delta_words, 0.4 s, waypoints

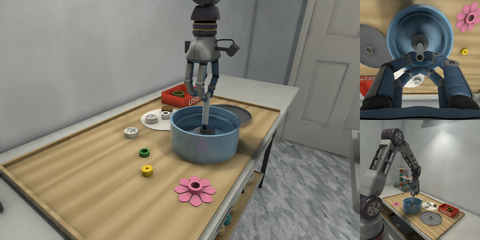R 61 194 564, 1 100 0, -56 0 -83, 11, tips 18 -13 146, 18 14 146, -18 5 144, -18 -6 143. Base. Camera 362, 1 44 90, 100 -1 0

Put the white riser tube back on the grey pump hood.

R left 1 down 11 close 11t500513494i500481492m500490495r500510495
